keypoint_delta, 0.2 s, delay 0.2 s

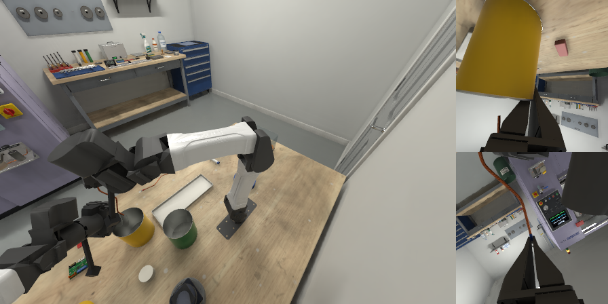R -354 312 255, -83 21 52, -56 -33 -76, 5. L -390 544 222, 1 65 76, -100 -1 3, 4. Camera 650, 0 69 73, 100 0 0

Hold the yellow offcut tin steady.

R502534498499507493504510501 L500500500504501500495500500
